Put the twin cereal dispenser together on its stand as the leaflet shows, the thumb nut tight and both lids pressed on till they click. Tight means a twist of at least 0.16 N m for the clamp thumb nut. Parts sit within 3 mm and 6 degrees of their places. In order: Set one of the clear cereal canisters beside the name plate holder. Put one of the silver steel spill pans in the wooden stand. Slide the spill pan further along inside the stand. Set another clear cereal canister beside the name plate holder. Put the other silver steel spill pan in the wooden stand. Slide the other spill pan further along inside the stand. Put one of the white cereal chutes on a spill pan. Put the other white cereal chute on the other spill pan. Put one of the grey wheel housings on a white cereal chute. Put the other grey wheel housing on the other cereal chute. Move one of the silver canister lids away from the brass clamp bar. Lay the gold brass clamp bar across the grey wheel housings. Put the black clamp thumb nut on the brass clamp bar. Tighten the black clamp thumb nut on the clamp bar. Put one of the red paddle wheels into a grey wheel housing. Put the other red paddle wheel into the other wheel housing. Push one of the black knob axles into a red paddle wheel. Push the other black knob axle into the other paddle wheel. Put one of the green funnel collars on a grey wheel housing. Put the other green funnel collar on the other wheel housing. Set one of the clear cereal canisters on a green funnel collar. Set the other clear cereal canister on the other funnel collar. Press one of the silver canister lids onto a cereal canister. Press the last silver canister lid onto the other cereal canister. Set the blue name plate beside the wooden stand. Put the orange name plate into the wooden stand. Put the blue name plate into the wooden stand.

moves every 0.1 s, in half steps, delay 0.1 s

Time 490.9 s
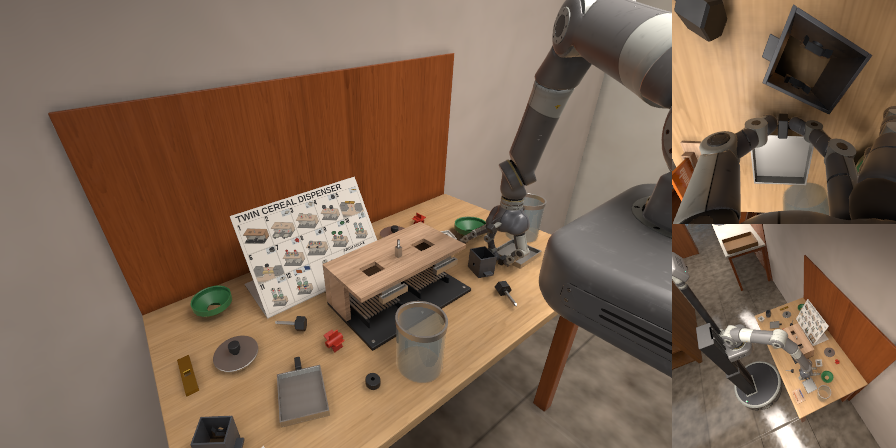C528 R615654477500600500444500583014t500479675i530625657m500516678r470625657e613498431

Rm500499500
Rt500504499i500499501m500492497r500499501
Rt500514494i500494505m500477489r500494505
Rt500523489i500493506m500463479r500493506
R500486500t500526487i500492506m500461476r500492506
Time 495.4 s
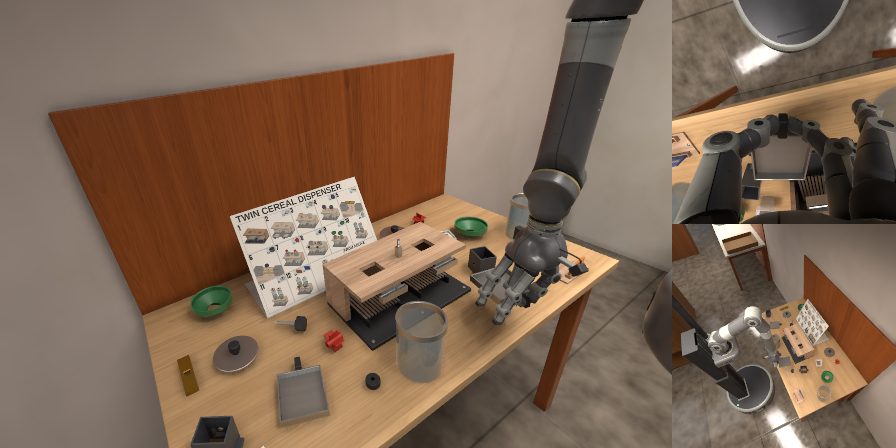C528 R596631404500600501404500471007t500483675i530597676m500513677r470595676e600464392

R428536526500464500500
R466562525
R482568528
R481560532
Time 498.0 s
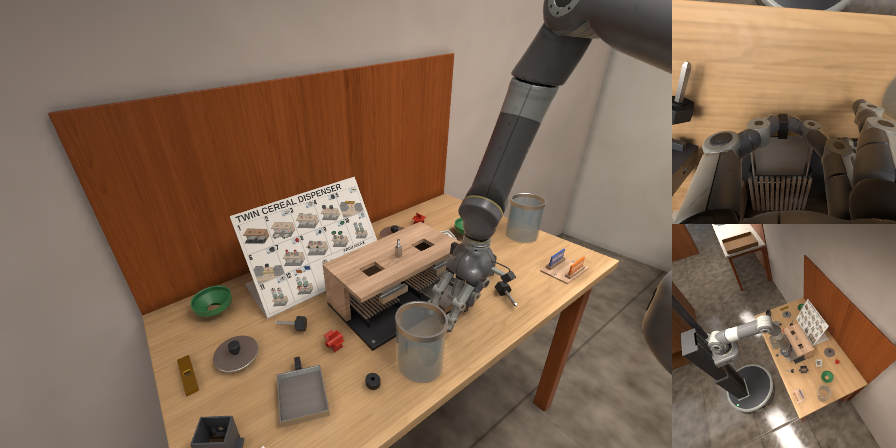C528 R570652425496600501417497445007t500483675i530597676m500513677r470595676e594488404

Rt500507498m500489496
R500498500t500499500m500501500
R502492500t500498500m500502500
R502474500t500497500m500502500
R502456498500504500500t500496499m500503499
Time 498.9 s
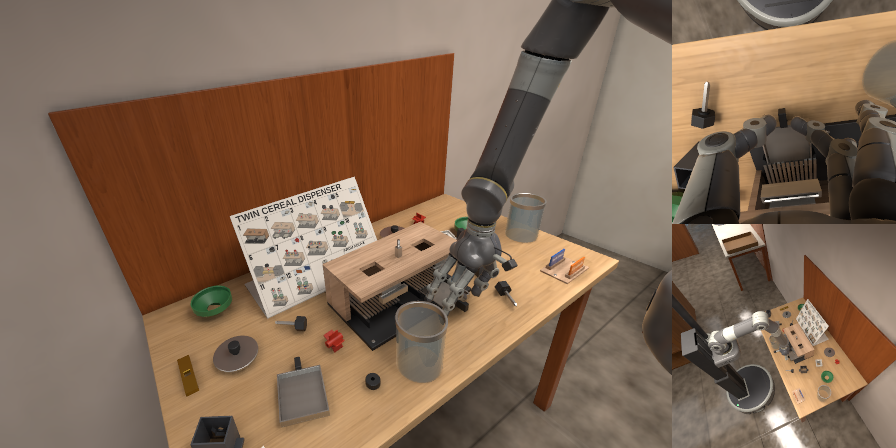C528 R572640422497600499406497466019t500477675i530605672m500520678r470603672e595478400

R521498446495558494500i500514489r500515489
R523504442495558494500i500509493m500501500r500510492
R525506440495558494500t500499500
R525508438495558494500i500503498r500505496
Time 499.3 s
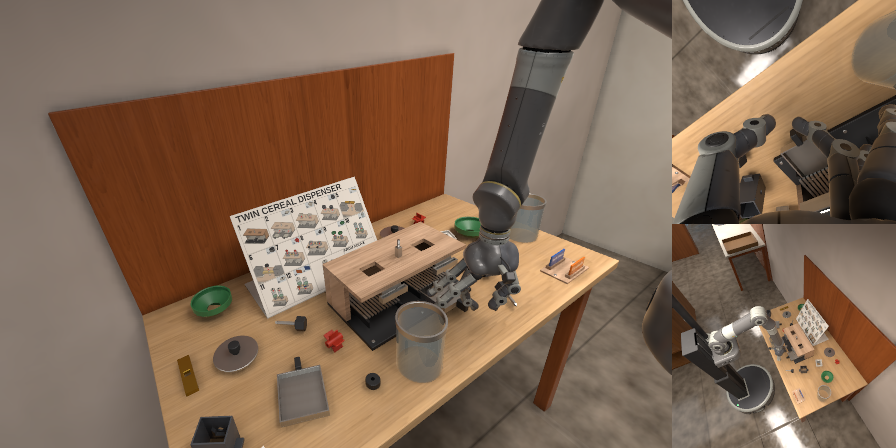C528 R576640411499600498400500505022t500476676i530622659m500521678r470620661e589474396

R525508438495558492500
R525510440497556492500
R523514444497556492500r500502498
R520518448497556492500
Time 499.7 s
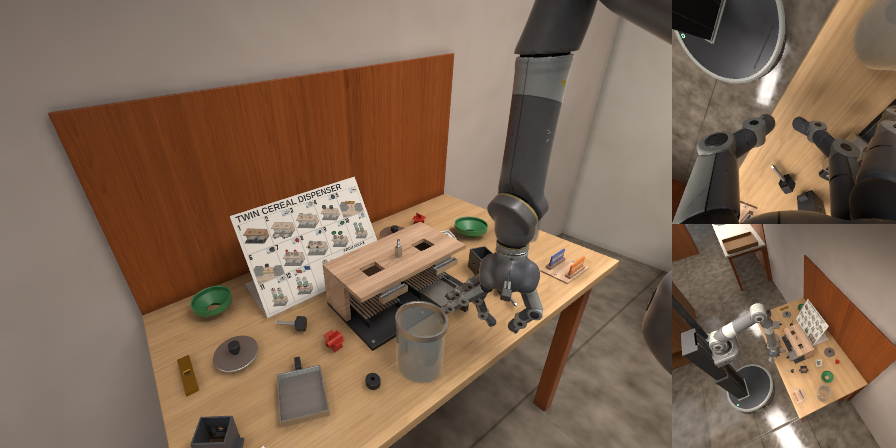C528 R582642396503600494416506553023t500476676i530625657m500522678r470623659e583474393

R517528460499556492500
R510538473499550492500r500503497
R505544486500530496500
R502542498500510498500
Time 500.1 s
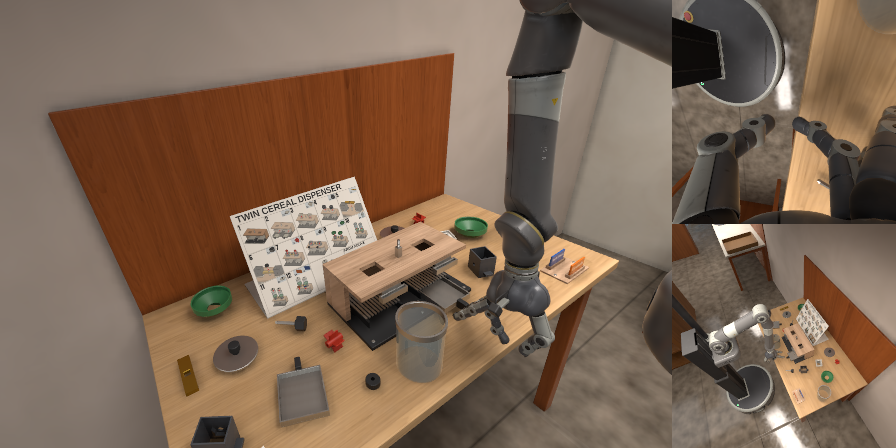C528 R585649388506599492443510582023t500476676i530625657m500522678r470623659e579480395

R500526500500502500500
hold
hold
hold
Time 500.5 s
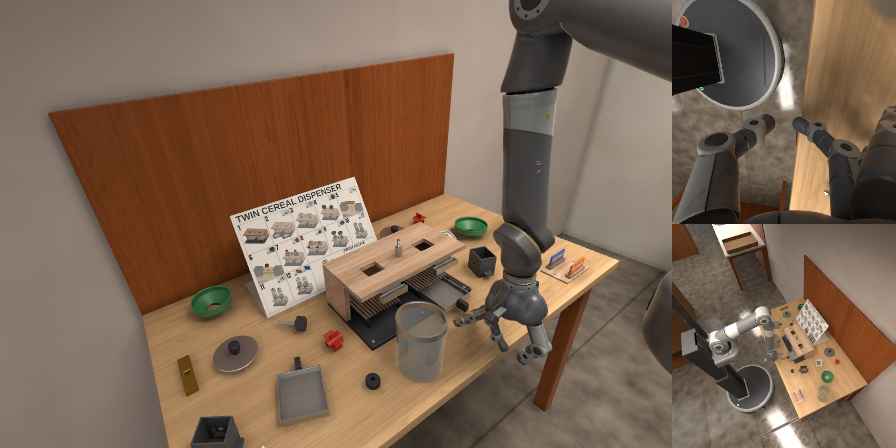C528 R585654388506599492446510583023t500476676i530625657m500522678r470622659e578486397

hold
R488500521
R475500540498500500500
R468500551
R464500553r500502498
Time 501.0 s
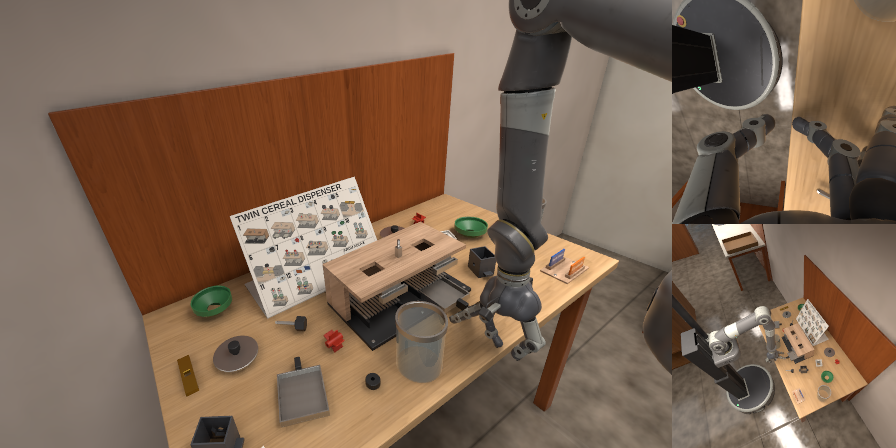C528 R582654392506599491445510583023t500476676i530624657m500522678r470622659e578486397

R463500553
R464500553r500503497
R472500545r500505495
R479500534r500504496
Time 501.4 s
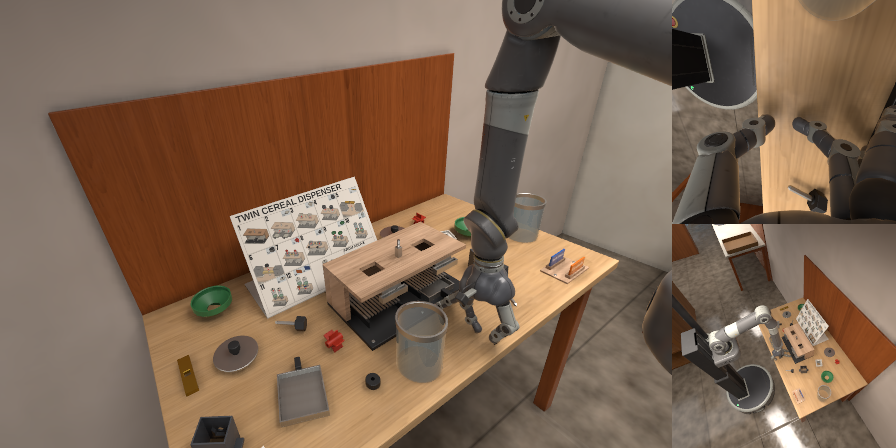C528 R575654404506599491445511583023t500476676i530624657m500522678r470621660e575487396

R484500523r500503497
R487498517
R493498511r500503497
R498500504r500508492
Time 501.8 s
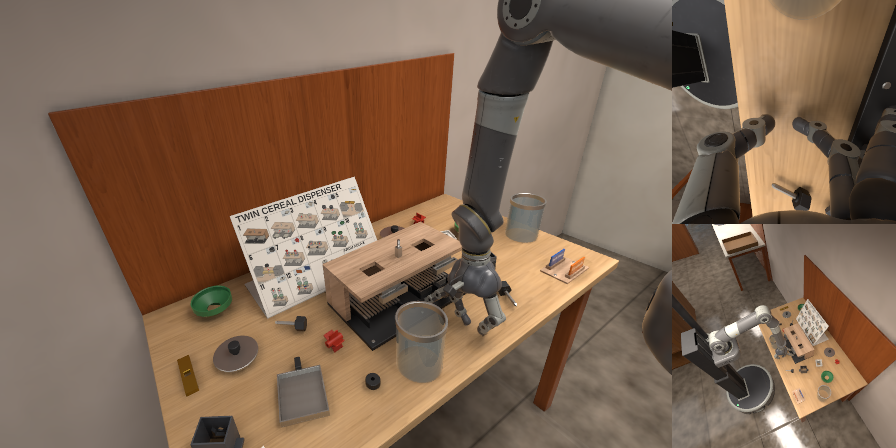C528 R571654410506599491445511583023t500476676i530624657m500522678r470620661e574488396

Rr500508493
Rr500506495
R502498498t500495500m500505500r500505495
R514492479t500487500m500513500r500505495
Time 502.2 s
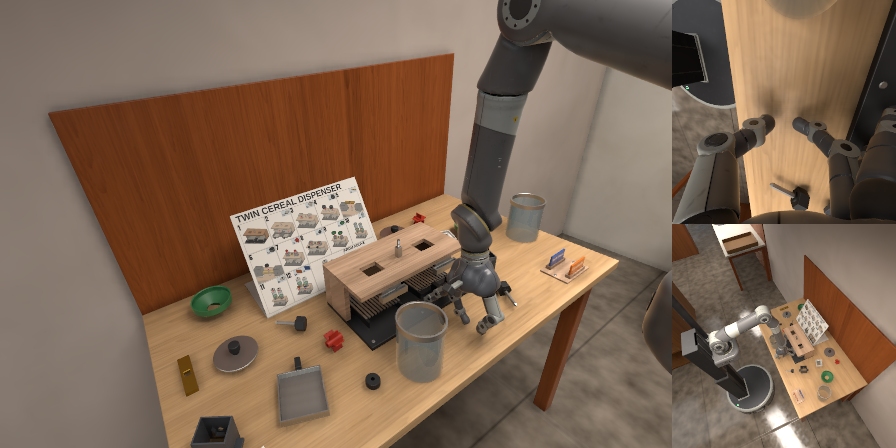C528 R571654410506599491445511583023t500476676i530624657m500522678r470622660e574488396

R526480458500496500500t500479500m500521500
R528444453500482502500t500474500m500525500r500501499
R517408464500466504500t500472500m500527500r500499501
R494388476501454506500t500471500m500527500
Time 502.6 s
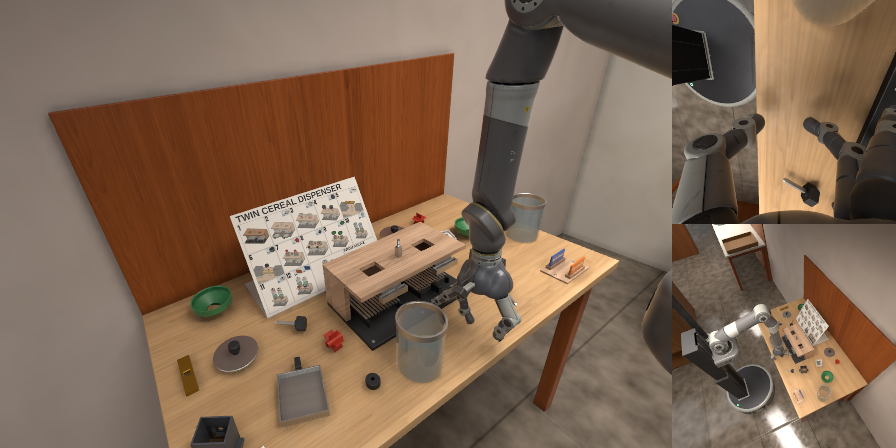C528 R575648403505599491440510580061t500458676i530624657m500541678r470626655e576481394

R468384483501446506500t500477500m500523500
R442392479503444506500t500484499e499408424
R419408473503444506500e487426423
R397434469502442504500e474454434
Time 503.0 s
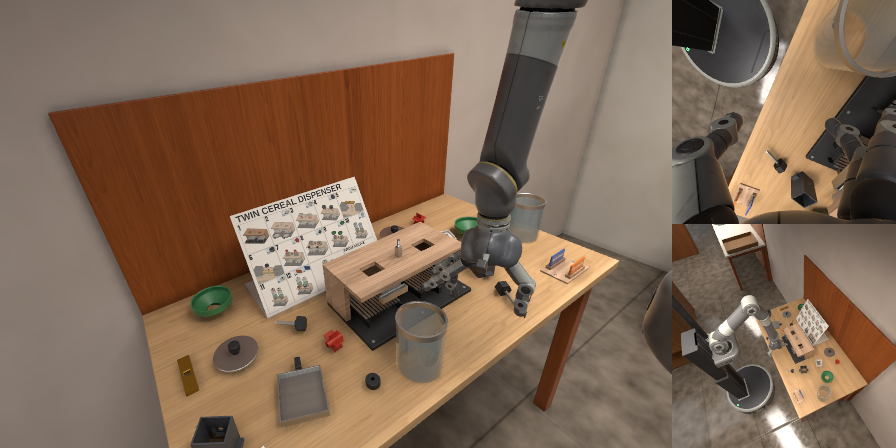C528 R569623398503600496414504551118t500429676i530624657m500570679r470625656e580458380

R385458466502442502500t500498500e463478447
R380484464502444502500e451498462
R389502466502450504500e446514475
R422522475502466504500
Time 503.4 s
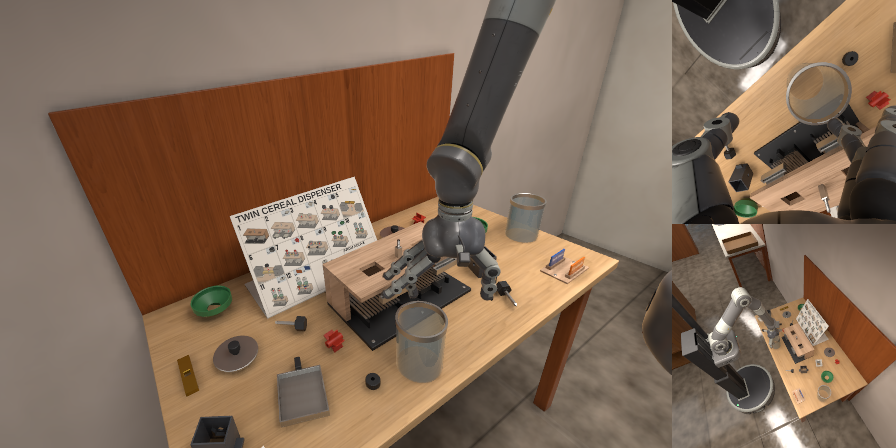C528 R545613391501600499400501509124t500426676i530624657m500572678r470625656e572452368

R459532488502482502500
R484522495500492502500
hold
hold
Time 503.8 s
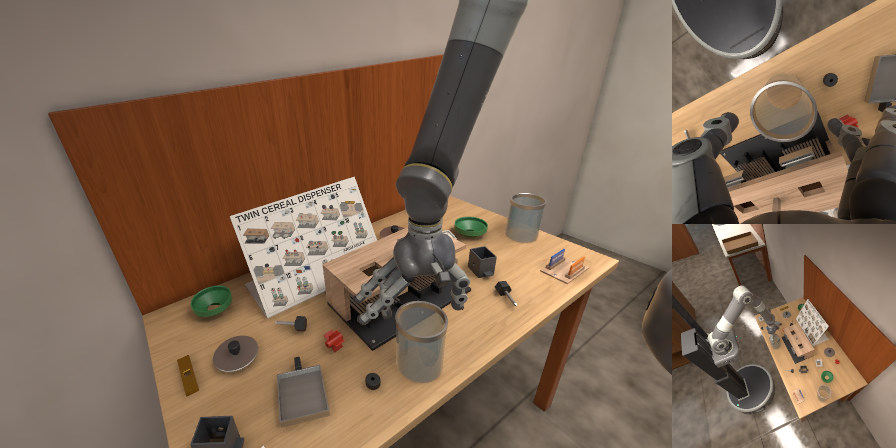C528 R533618387500600500400500491124t500425676i530624657m500572678r470625656e564457367

hold
hold
R502518502
R502536500
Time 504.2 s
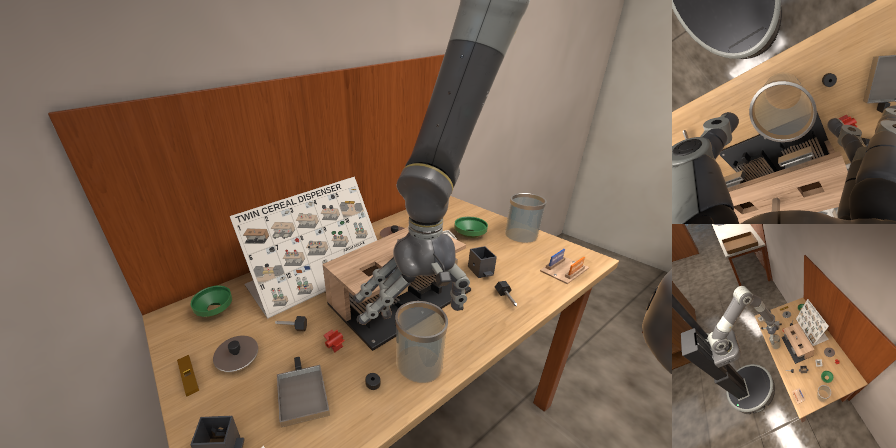C528 R533618387500600500400500491124t500425676i530624657m500572678r470625656e564457367

R500544500
R500542500
R502538500
R502530500
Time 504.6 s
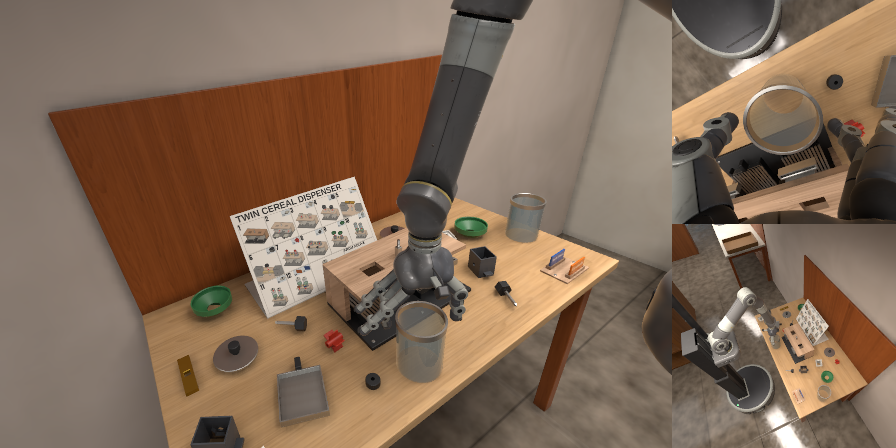C528 R533625387500600500400500491124t500425676i530624657m500572678r470625656e560464370

R500518500
hold
hold
hold
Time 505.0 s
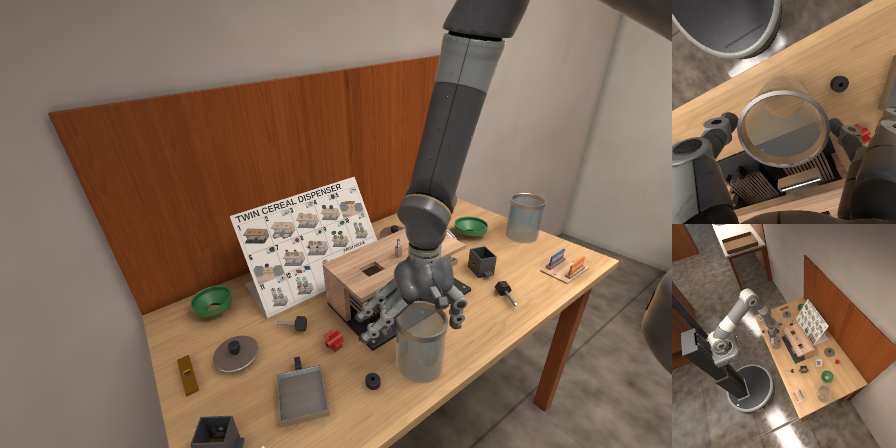C528 R533631387500600500400500491124t500425676i530624657m500572678r470625656e558467371

Rt500506500m500496500
hold
Rm500496500
Rm500496500
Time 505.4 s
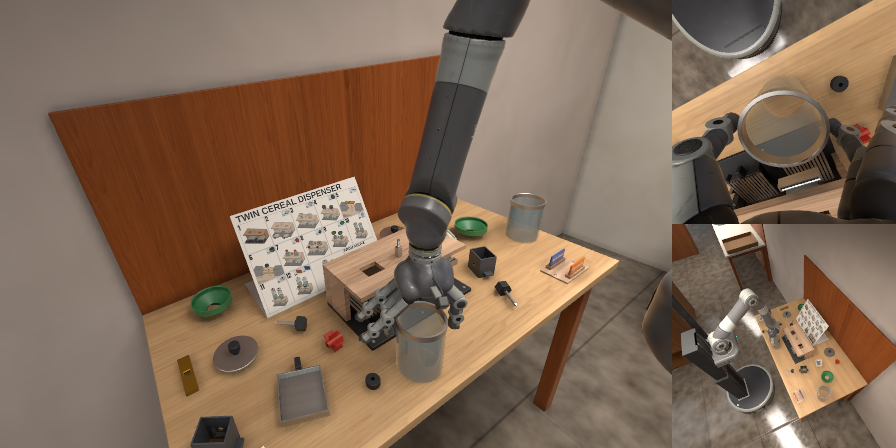C528 R533631387500600500400500491116t500430676i530624657m500569678r470625656e558467371

Rm500496500
Rt500502500m500496500
Rt500503500m500496500
Rt500504500m500495500
Rt500504500m500495500
Rt500504500m500495500
Rm500500499
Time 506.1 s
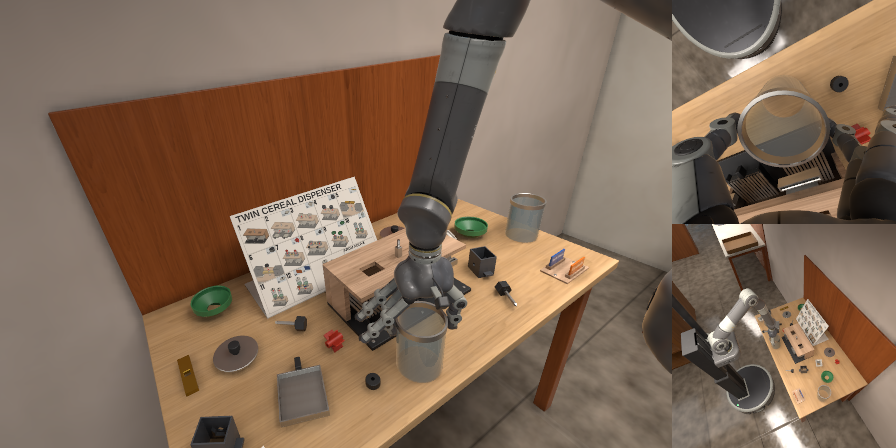C528 R533631387500600500400500491104t500434676i530624657m500561678r470625656e558467371

Rt500503500m500501500
Rm500492500r500498501
Rt500512501i500496503m500478500r500493506
Rt500521500i500493506m500466497r500493506
Rt500523500i500492506m500465496r500492506
R506490505t500524499i500492506m500463495r500492506
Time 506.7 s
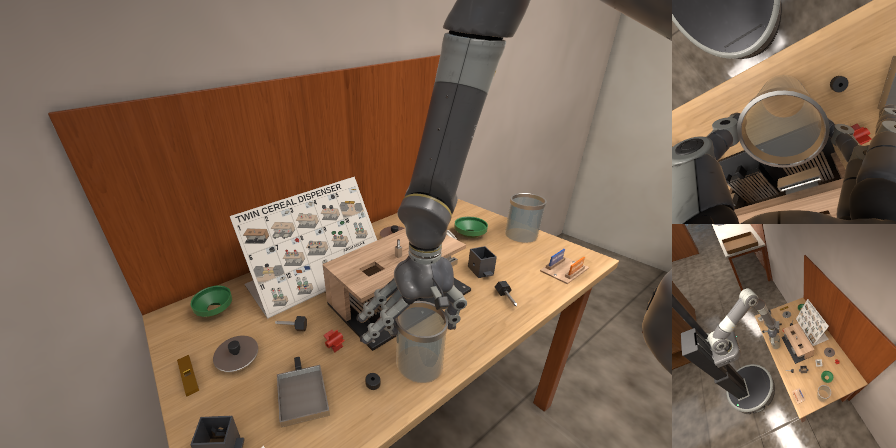C528 R533631387500600500400500491099t500437676i530621660m500559678r470620661e558467371

R519474512i500492506r500492506
R545464528i500492505r500492505
R576466548t500522499i500492505r500492505
R596470562i500492505r500492505
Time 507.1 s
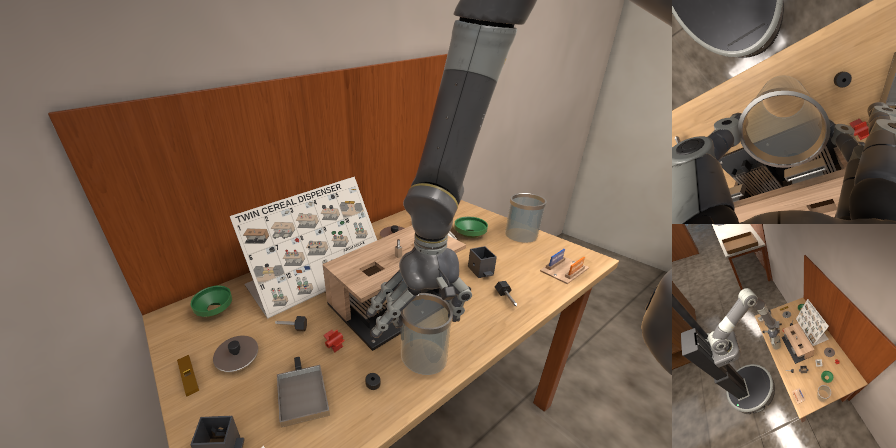C528 R538626390500600500400500491098t500438676i530611668m500559678r470610668e563463373

R602474567i500492505r500492505
R600474570i500492505r500492504
R599474572i500494503r500492504
R597474576
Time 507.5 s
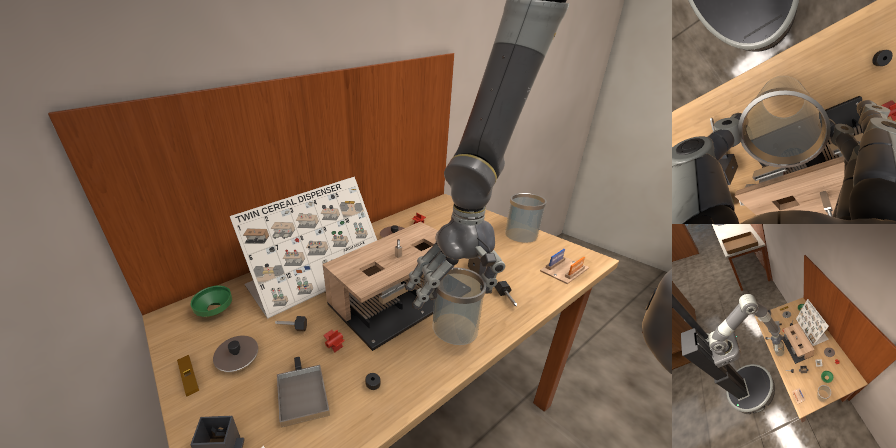C528 R557621403500600500400500491098t500438676i530602673m500559678r470602673e583458381

R595474578
R590474583i500498501r500498501
R588474587
R584476589
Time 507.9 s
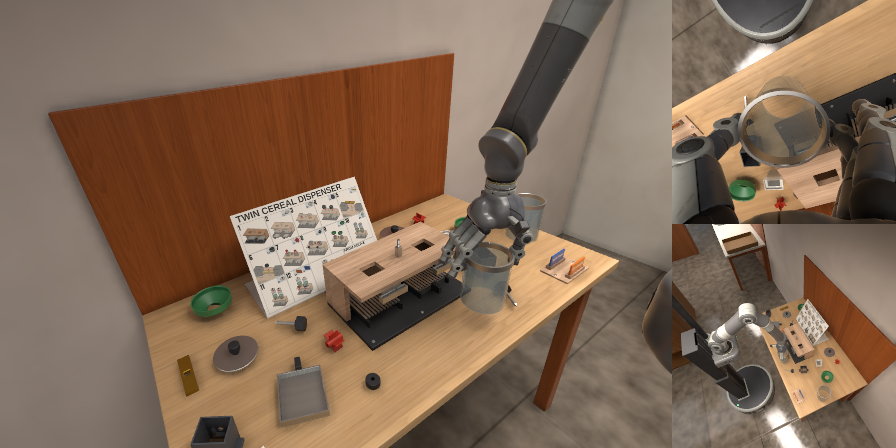C528 R581615422500600500400500491097t500439676i530597675m500559678r470595676e603456386

R580476591
R576478594
R573478596
R573482602
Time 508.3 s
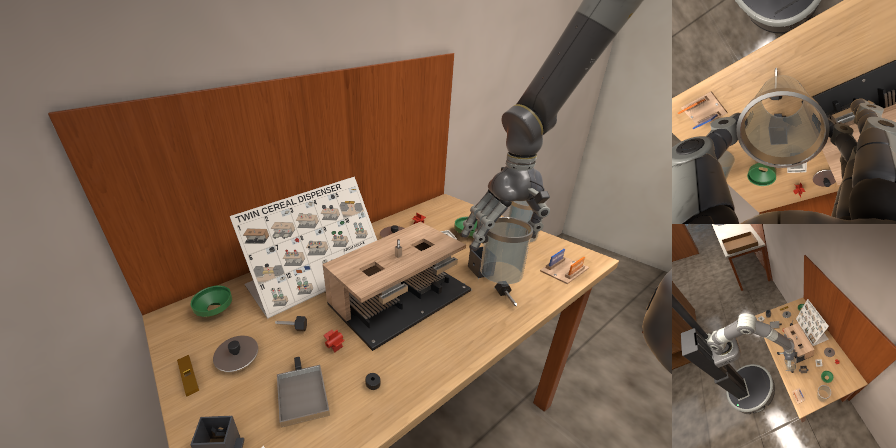C528 R599610443500600500400500491097t500437676i530596676m500558678r470595676e619459390

R571488602
R569502602
R565522599
R555550582
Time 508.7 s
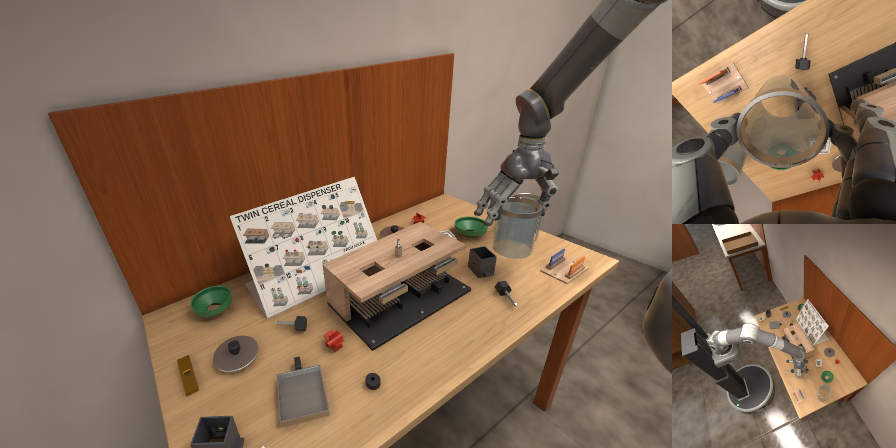C528 R615607465500600499400500491097t500437676i530596676m500558678r470595676e629469396

R539580557
R521586530
R505570512
R498540502
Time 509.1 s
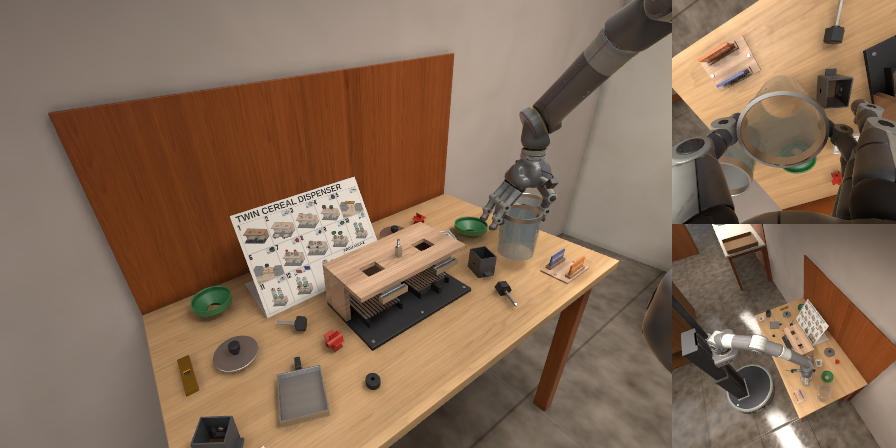C528 R624623479499600499400499492097t500437676i530596676m500558678r470595676e632489405

R498516498
hold
hold
hold
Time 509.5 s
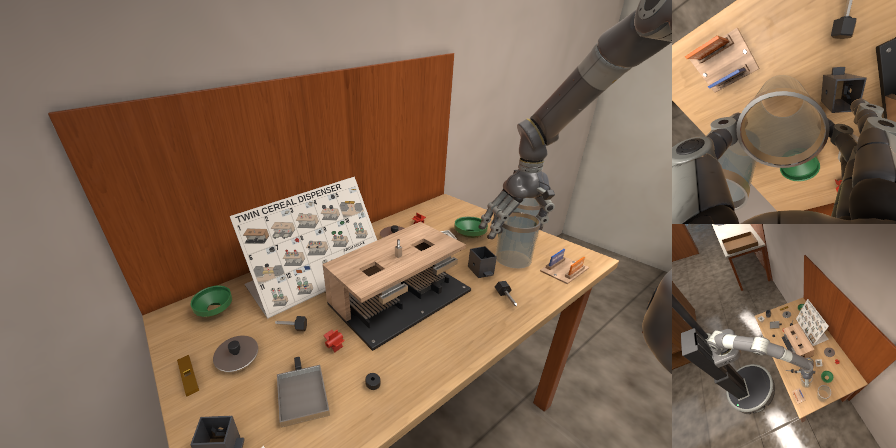C528 R624628479500600500400500491097t500437676i530596676m500558678r470595676e632493406

hold
R500504498
R500510498
R500512500
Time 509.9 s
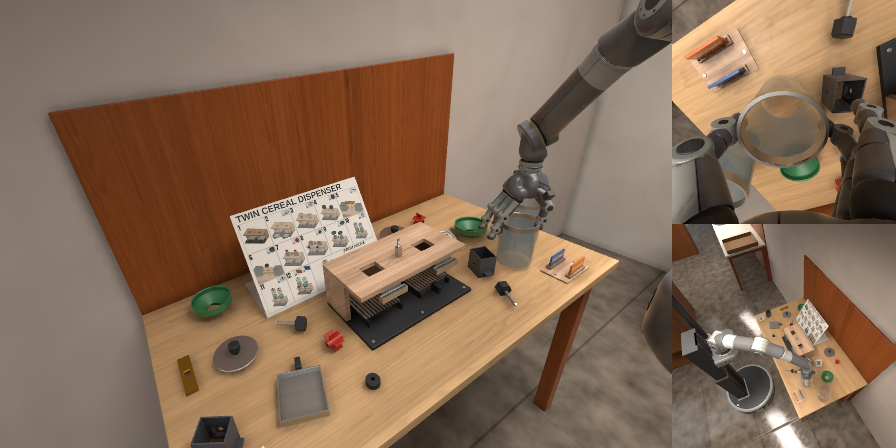C528 R624629479500600500400500491097t500437676i530596676m500558678r470595676e632493406

R500510500
R500506500
hold
hold
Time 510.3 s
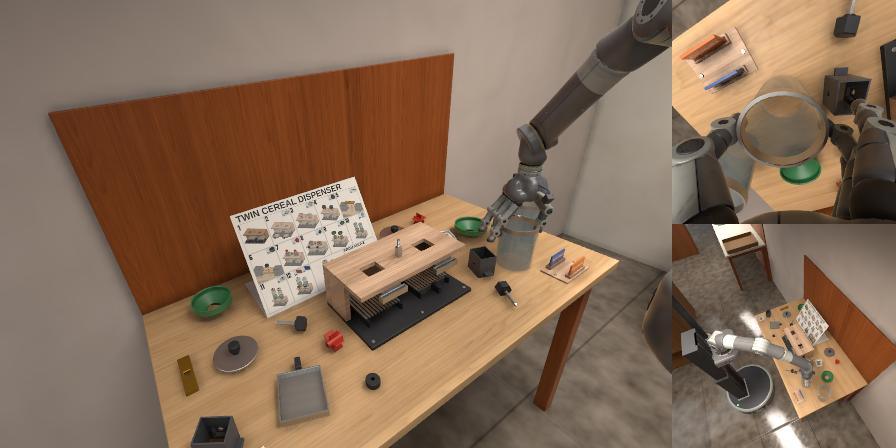C528 R624631479500600500400500491097t500437676i530596676m500558678r470595676e632494407

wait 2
R500502500t500512500m500482499
Rt500501500m500500501
Rt500499500m500501500
R498500500t500497500m500502500
Rt500496501m500503500
R500494500t500491501i500508496m500511500r500508496
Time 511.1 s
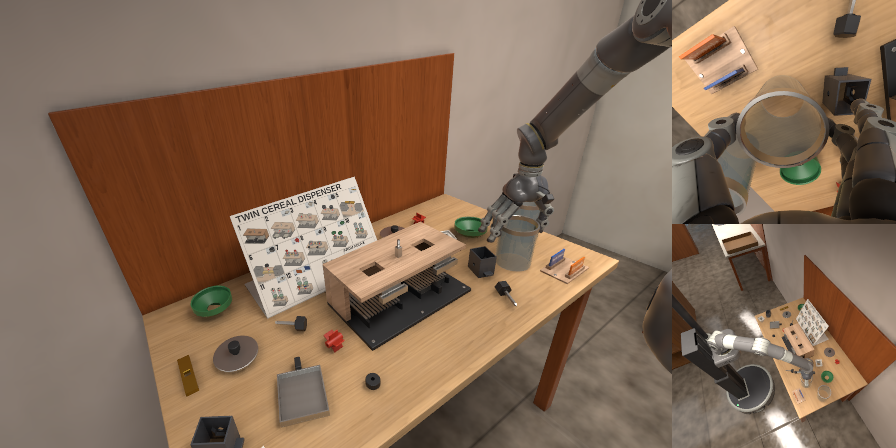C528 R624631479500600500400500491103t500435676i530596676m500561678r470595676e632495407

R500470500t500487500i500517490m500512500r500517491
R502446498t500491500i500517490r500517490
R502440498t500496499i500516489r500516489
R500448500t500501500i500513490r500514489
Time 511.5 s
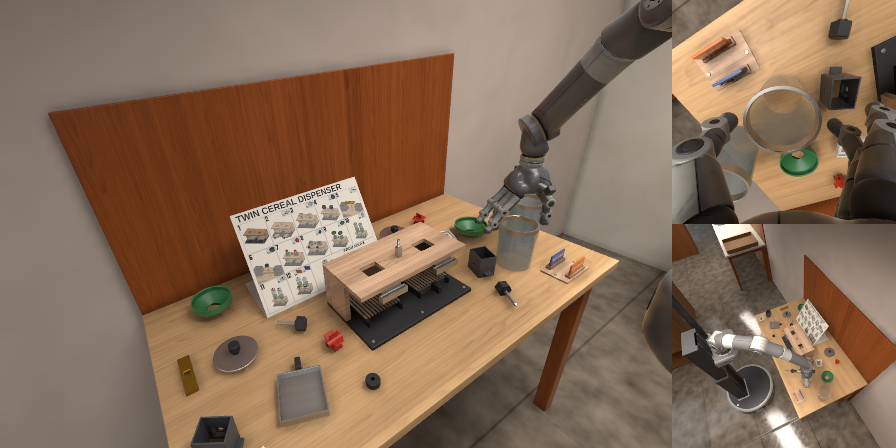C528 R624625479500600500400500491124t500424676i530610668m500572678r470609669e632490405

R498470500t500502500i500510492r500511491
Rr500507494
R500500500i500503497
Rr500502499
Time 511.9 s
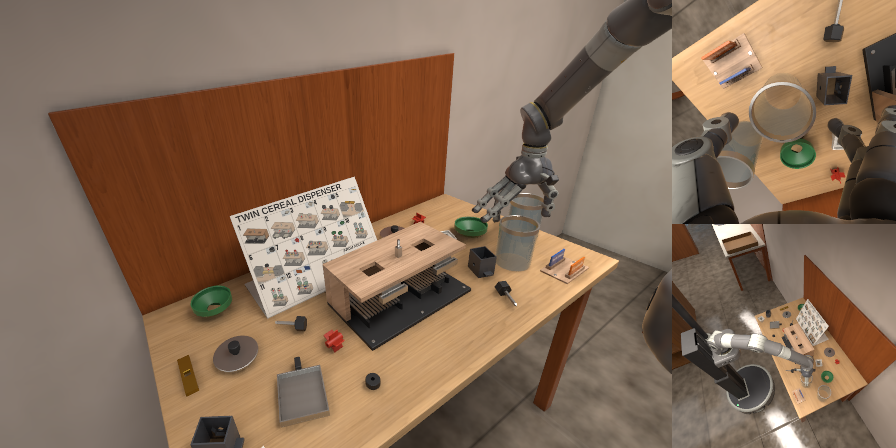C528 R624618479500600500400500491124t500425676i530624658m500573678r470623658e632485404

R496498498t500503500m500497500
R477492486t500511500m500489500
R451486472m500489500
R424478456t500509500m500489500
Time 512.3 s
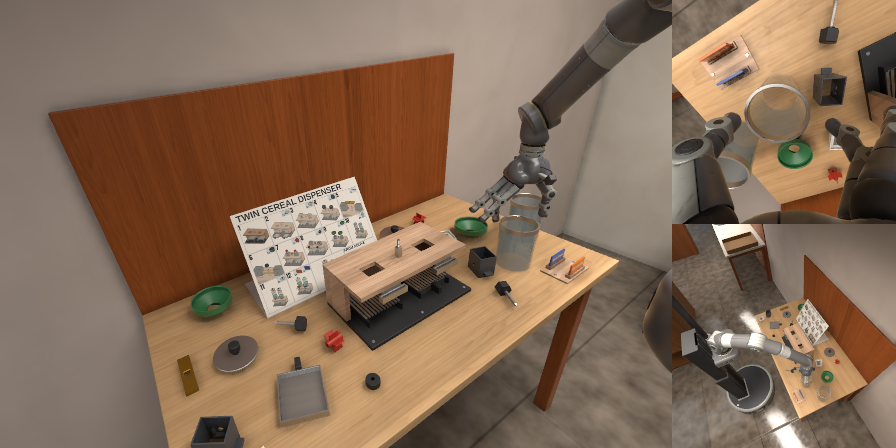C528 R621617477500600500400500491112t500431676i530624657m500566678r470625657e631483403

R405472446500498500500t500506500m500489500
R396468441t500505500m500488500
R394468441498498500500t500506500m500488500
R392470441498496500500t500508500m500488500
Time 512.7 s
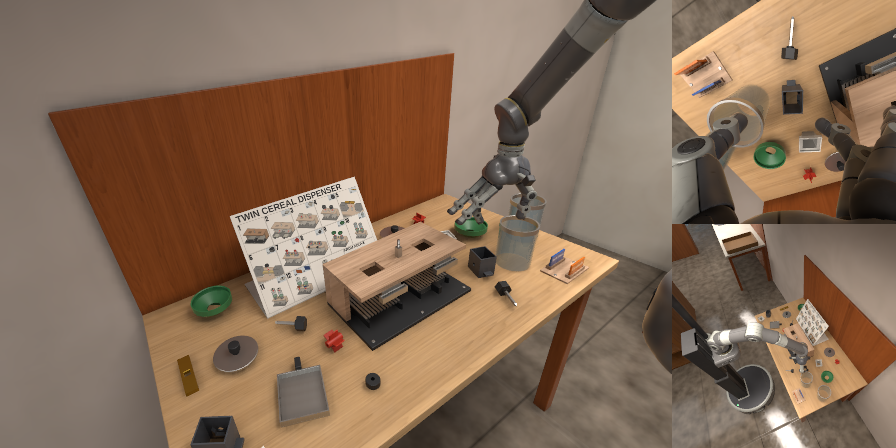C528 R603611467500600501400500491094t500437676i530624657m500554678r470625657e621472399

R392472439t500509500m500488500
R392476439498498500500t500509500m500488500
R392478441t500508500m500488500
R390482441498498500500t500511500m500488500
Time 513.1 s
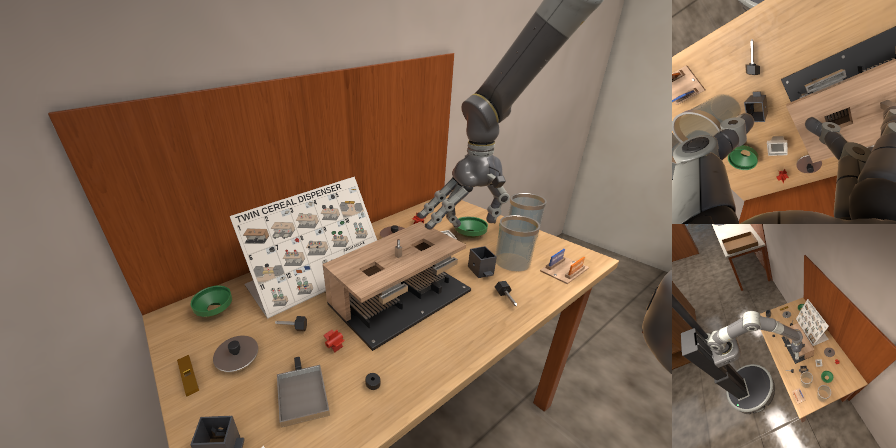C528 R579605453500600500401500489071t500446676i530624657m500540678r470625657e608463393

R392484439498496500500t500511500m500489500
R390488437t500512500m500494500
R390492437498498500500t500512500m500496500
R390496439t500513500
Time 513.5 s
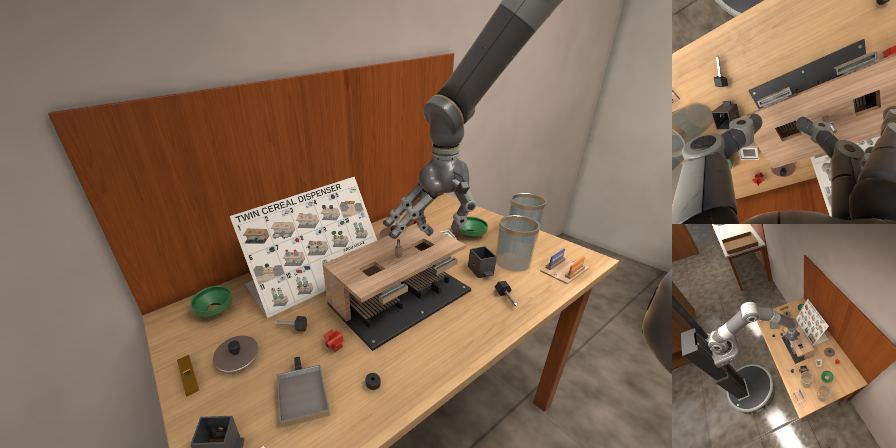C528 R555602440500600499401500487046t500458677i530624657m500527678r470625657e595459387

R390500441498498500500t500503499m500496499
R390504439498496500500t500508498i500496504m500486496r500498502
R392510439t500503499i500501500m500499499r500500499
R392516439500498500500t500510498i500497503m500491497r500498501
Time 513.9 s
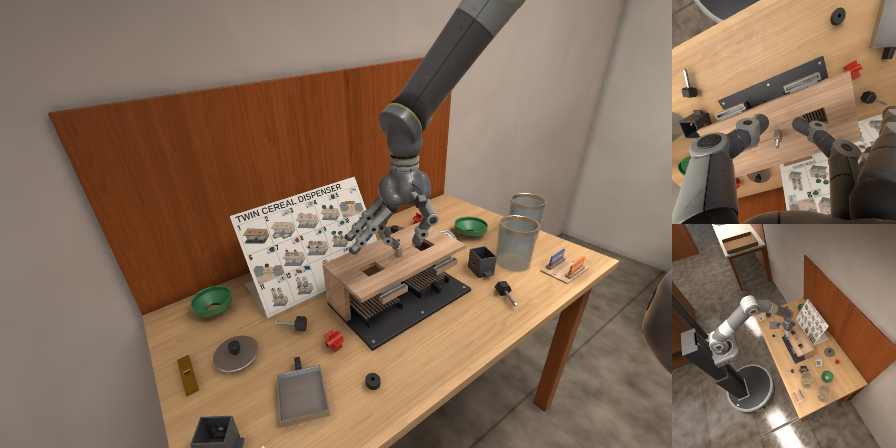C528 R527602424500600498401500485027t500468676i530623658m500519676r470624658e581461383

R392520441t500502501i500501499m500507502r500501499
R394526441500498500500t500503500m500499500
R394530441500496502500t500500501i500503497m500507502
R395536443500496502500r500505496
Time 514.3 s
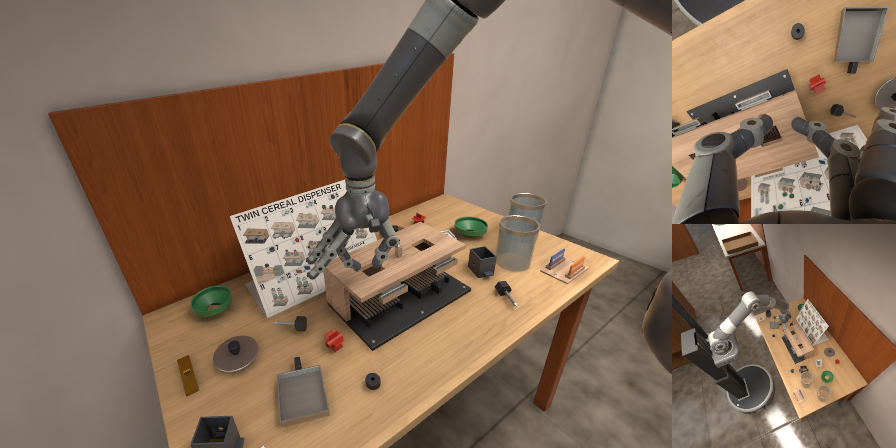C528 R503607411501600498401501484024t500473675i530622659m500520677r470621660e565467378

R397540443i500503497
R401548442500498502500r500502498
R403556446500496502500i500504496
R409566450
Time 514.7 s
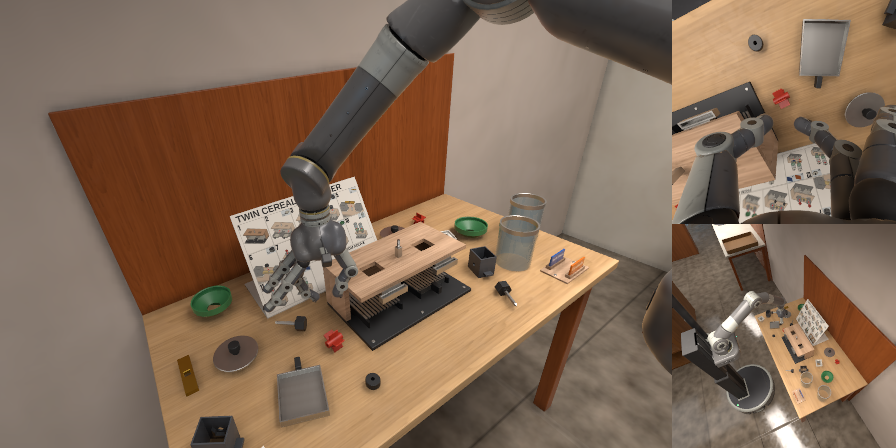C528 R481617398501600498402501482028t500473676i530622659m500524678r470624657e549480373

R418578455498498502500
R439592467498496502500
R460600479
R481584492
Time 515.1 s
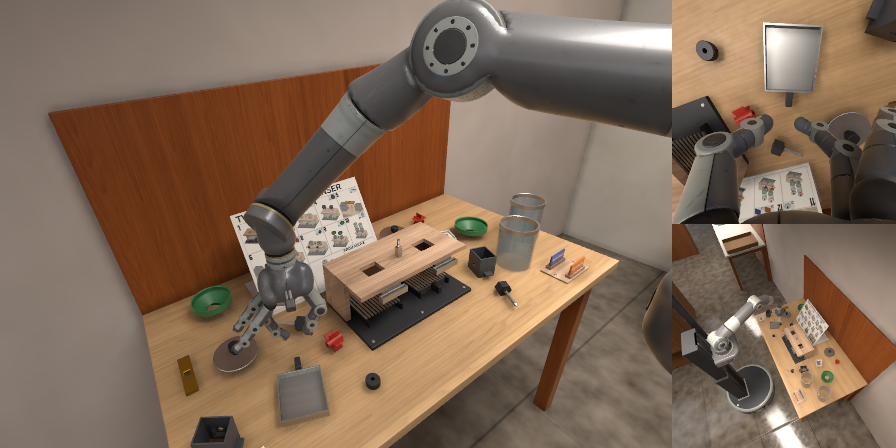C528 R464635389502600496402501480028t500473676i530622659m500524678r470624657e537501367

R496558500
R502528504
hold
hold
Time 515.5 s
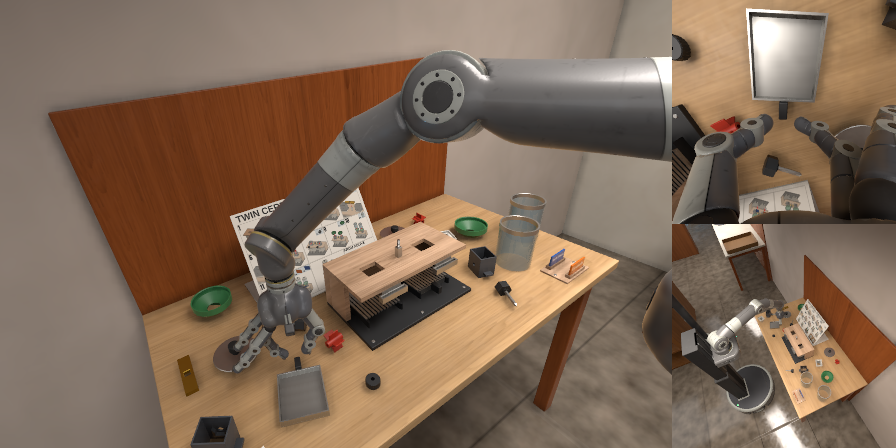C528 R463646389501600496402500479028t500473676i530622659m500524678r470624657e534514366

hold
hold
R500518500
R502534500
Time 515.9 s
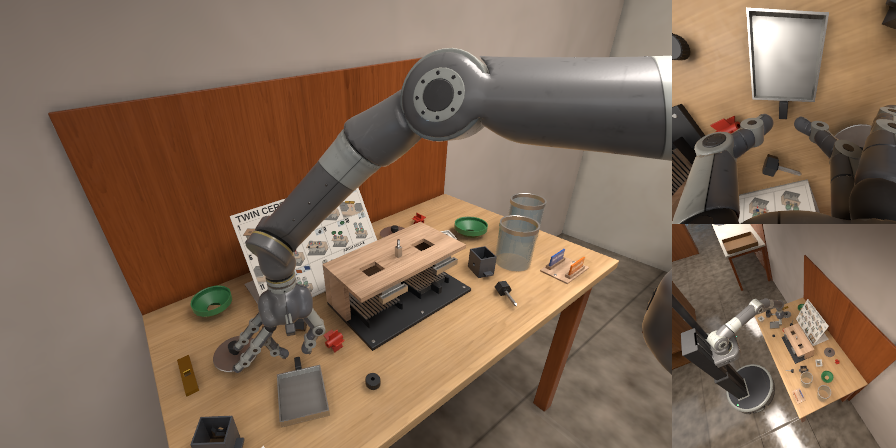C528 R463646389501600497402500479028t500473676i530622659m500524678r470624657e534513366

R502540500500498500500
R500532500
R500518500
hold
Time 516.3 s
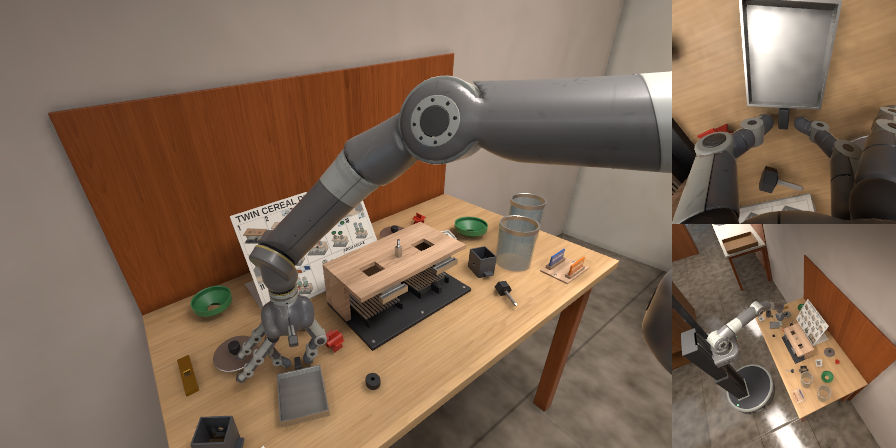C528 R463654389501600496402500478028t500473676i530622659m500524678r470624657e533520366

hold
hold
Rt500504500i500503497m500496500
Rt500505500
Rt500505500m500496500
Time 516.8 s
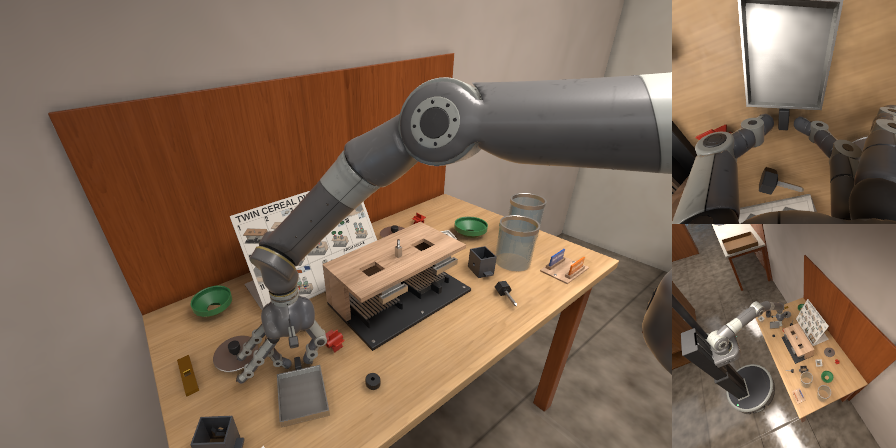C528 R463654389501600497402500478027t500474676i530622660m500524678r470624657e533521366

Rt500505500i500503497m500496500
Rt500505500m500496500
Rt500505500m500496500
Rt500505500m500496500
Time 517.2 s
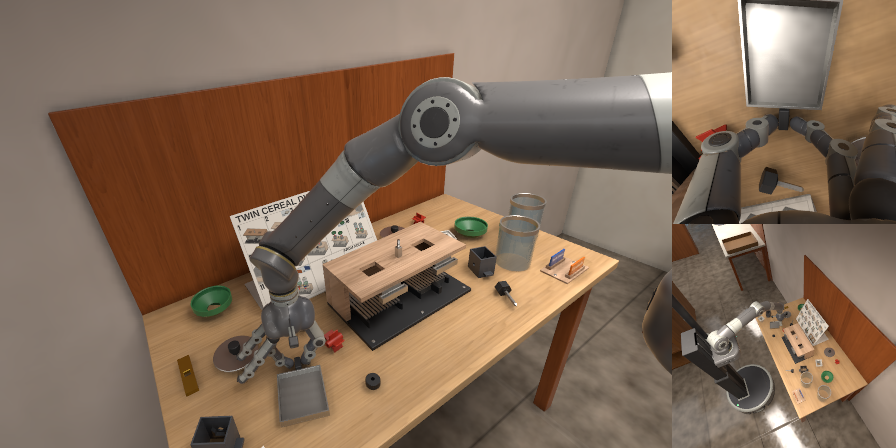C528 R463654389501600497402500479015t500480676i530621661m500518678r470624657e533521366

Rt500505500m500496500
Rt500504498m500493497
Rt500514493i500501499m500478489r500495504
Rt500524488i500497502m500464480r500493506
Rt500526486i500494505m500461477r500493506
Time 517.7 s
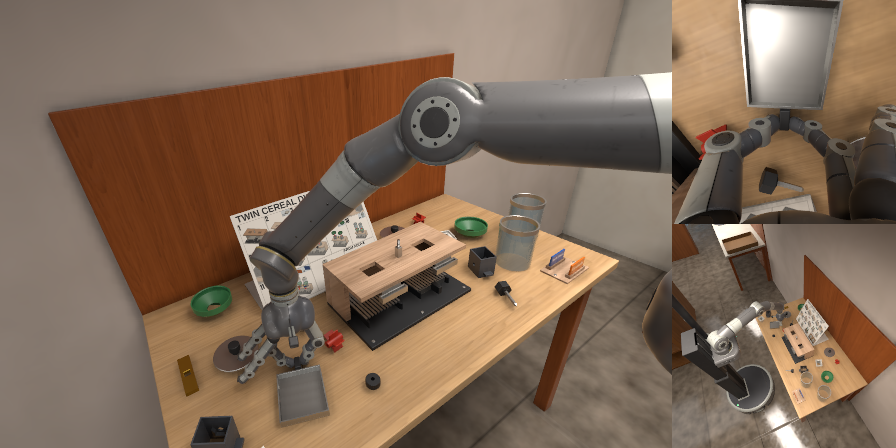C528 R463654389501600497402500479008t500484675i530619662m500515677r470622659e533521366

R500494500500502500500i500493505r500492506
R500472500500508500500i500495503r500492506
R500446500500518500500t500525487i500496503r500492506
R504428500500538498500i500494504r500492505
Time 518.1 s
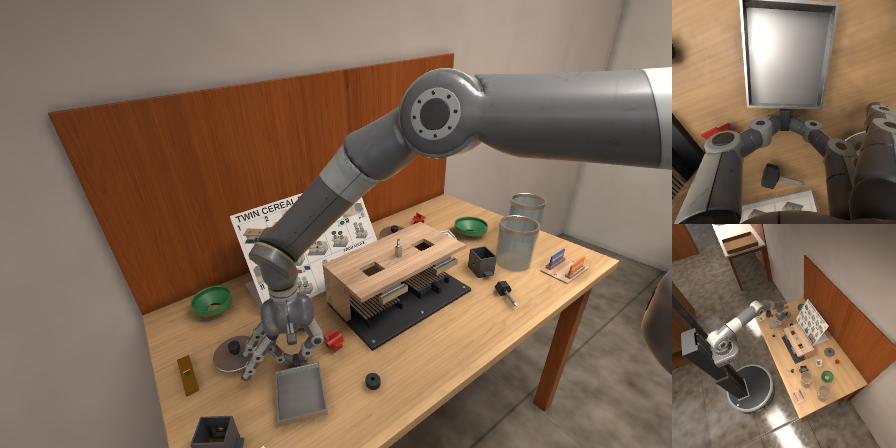C528 R463650389500600497401500483007t500485675i530610669m500515677r470613667e533518366

R508420499502554498500i500494504r500492505
R514420499502562498500i500498501r500493504
R522426496500564498500i500499501r500493504
R532434497500564498500i500498501
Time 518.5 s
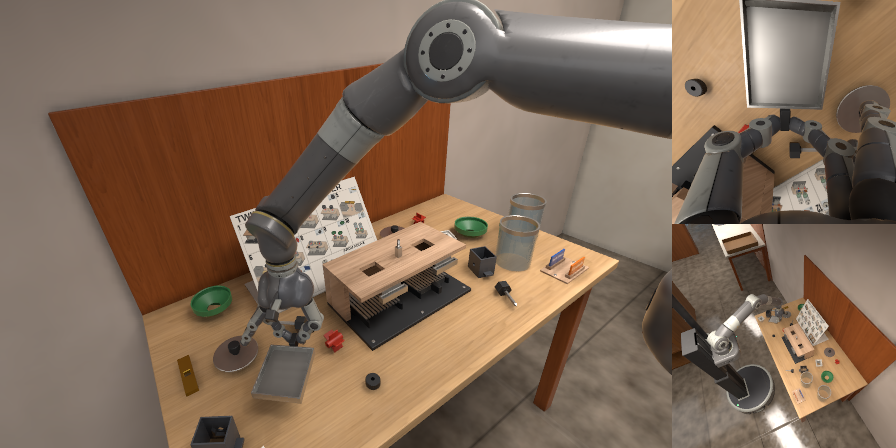C528 R465633389500600498403500525007t500485675i530606672m500515677r470604672e534501364

R540442497500562498500
R546448494500562498500i500501499r500497501
R554454495500564498500i500499500
R562462495500562500500
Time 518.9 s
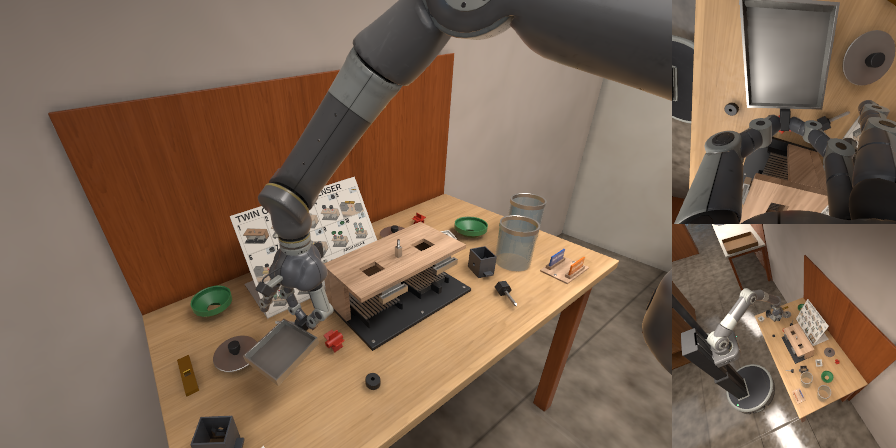C528 R474621388499600499426500568007t500485675i530605672m500515677r470598675e538484359

R570470494500562500500i500496502r500497501
R580476493500564498500i500495502
R586482493500564500500
R587486490500562500500i500496502
